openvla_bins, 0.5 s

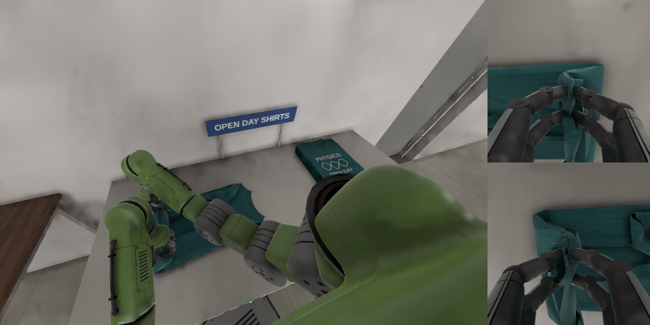R -345 184 696, -5 71 70, 94 -21 27, 2, tips 18 -10 144, 18 9 143, -18 7 143, -18 -8 143. L -280 305 580, 0 69 72, -94 24 -24, 1, tips 18 10 144, 18 -7 143, -18 -8 144, -18 9 143. Base. Head -34 46. Camera 1545, 0 -70 -72

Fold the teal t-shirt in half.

130 127 128 128 128 128 0 128 128 128 128 128 128 128 128 128 128 128 128 129 127 128 128 128 128 0 128 128 128 128 128 128 128 128 128 128 128 128 103 33 128 128 128
